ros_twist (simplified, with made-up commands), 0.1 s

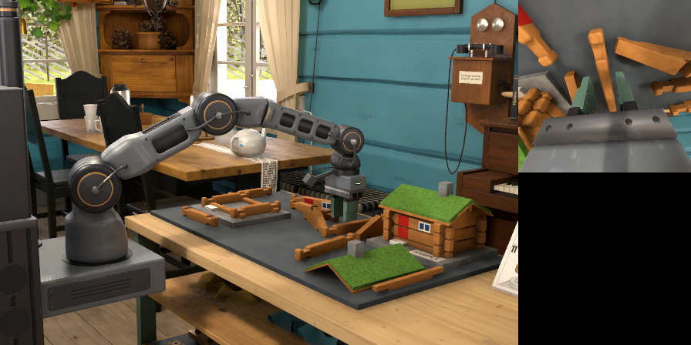R 629 -204 64, 0 0 -100, 3 100 0, 34. Base. Camera -503 -1430 487, 57 80 -19, 82 -58 0

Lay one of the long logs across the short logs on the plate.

twist: {linear: {x: 0.024, y: -0.004, z: -0.102}, angular: {x: 0.00, y: 0.00, z: 0.00}}
gripper: {position: 0.034}
cmd_vel: {linear: {x: 0.000, y: 0.000}, angular: {z: 0.00}}
